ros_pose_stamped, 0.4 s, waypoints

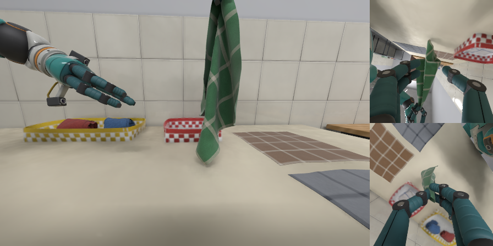R 448 -90 1119, -10 -4 -99, -75 66 5, 0, tips 0 -5 145, 12 4 146, -12 5 147. L 468 118 930, -8 -88 -47, 99 -1 -16, 42, tips 0 30 146, 12 -29 147, -12 -29 147. Base. Head -3 12. Camera 185 -5 935, 98 -5 -21, -5 -100 0
right_pose: {position: {x: 0.4479, y: -0.0905, z: 1.1187}, orientation: {x: 0.411, y: -0.910, z: -0.003, w: 0.053}}
right_gripper: {position: 0.0000}
right_thumb: {thumb_x: 0.0000, thumb_y: -0.0050, thumb_z: 0.1449}
right_index: {index_x: 0.0115, index_y: 0.0043, index_z: 0.1462}
right_middle: {middle_x: -0.0115, middle_y: 0.0051, middle_z: 0.1467}
left_pose: {position: {x: 0.4678, y: 0.1176, z: 0.9296}, orientation: {x: 0.581, y: 0.631, z: -0.410, w: 0.311}}
left_gripper: {position: 0.0418}
left_thumb: {thumb_x: 0.0000, thumb_y: 0.0300, thumb_z: 0.1457}
left_index: {index_x: 0.0115, index_y: -0.0287, index_z: 0.1467}
left_middle: {middle_x: -0.0115, middle_y: -0.0290, middle_z: 0.1467}
base: {forward: 0.0000, left: 0.0000, turn_left: 0.000}
head: {pan: -0.051, tilt: 0.210}

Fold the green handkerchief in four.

right_pose: {position: {x: 0.4484, y: -0.0870, z: 1.1206}, orientation: {x: 0.307, y: -0.946, z: 0.022, w: 0.099}}
right_thumb: {thumb_x: 0.0000, thumb_y: 0.0072, thumb_z: 0.1388}
right_index: {index_x: 0.0115, index_y: -0.0048, index_z: 0.1422}
right_middle: {middle_x: -0.0115, middle_y: -0.0047, middle_z: 0.1421}
left_pose: {position: {x: 0.4678, y: 0.1175, z: 0.9294}, orientation: {x: 0.580, y: 0.632, z: -0.409, w: 0.311}}
left_gripper: {position: 0.0421}
left_thumb: {thumb_x: 0.0000, thumb_y: 0.0298, thumb_z: 0.1457}
left_index: {index_x: 0.0115, index_y: -0.0284, index_z: 0.1467}
left_middle: {middle_x: -0.0115, middle_y: -0.0291, middle_z: 0.1467}
base: {forward: -0.0008, left: 0.0007, turn_left: 0.000}
